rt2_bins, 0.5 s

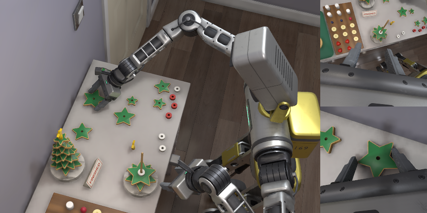R 651 -231 22, 63 22 -74, 33 -94 0, 80. L 376 258 358, 43 -38 -82, -66 -75 0, 55. Base. Camera 483 806 1564, -5 -55 -84, -100 0 6

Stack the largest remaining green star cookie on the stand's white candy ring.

0 103 171 183 128 128 158 74 128 128 128 128 128 128 127 128 128 128
